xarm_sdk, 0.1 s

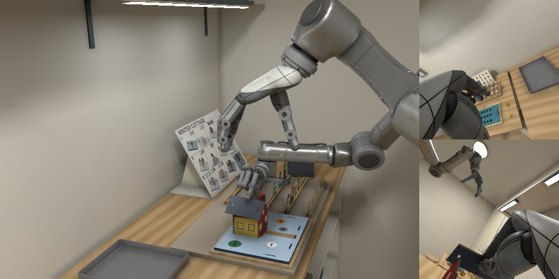R 637 -187 944, 25 83 -50, 16 48 86, 0, tips 17 41 135, 18 55 135, 7 48 70, -11 46 61. L 589 251 1249, 0 0 -100, -100 0 0, 104, tips 9 10 133, 25 -112 135, 6 -113 135, -11 -113 131. Base. Camera 574 996 1465, 14 -95 -27, -99 -13 -3
right.set_servo_cartesian([636.9, -187.1, 944.0, 120.2, -0.9, 162.8])
right.set_gripper_position(0)
right.move_thumb(16.8, 40.6, 134.7)
right.move_index(18.3, 55.1, 135.4)
right.move_middle(7.2, 48.0, 69.6)
right.move_ring(-10.7, 46.0, 61.5)
left.set_servo_cartesian([589.0, 251.1, 1248.6, 179.9, 0.0, -90.0])
left.set_gripper_position(850)
left.move_thumb(8.8, 10.0, 133.1)
left.move_index(24.9, -112.4, 134.9)
left.move_middle(6.5, -112.6, 135.3)
left.move_ring(-11.3, -113.2, 131.3)
base.move(0.0, 0.0, 0.0)

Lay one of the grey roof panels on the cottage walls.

right.set_servo_cartesian([636.6, -188.9, 941.8, 121.0, -2.3, 162.2])
right.move_thumb(19.8, 49.1, 132.4)
right.move_index(18.5, 53.5, 134.3)
right.move_ring(-10.6, 46.0, 61.4)
left.set_servo_cartesian([588.8, 251.3, 1248.6, 179.9, -0.1, -90.0])
base.move(0.1, 0.1, 0.0)
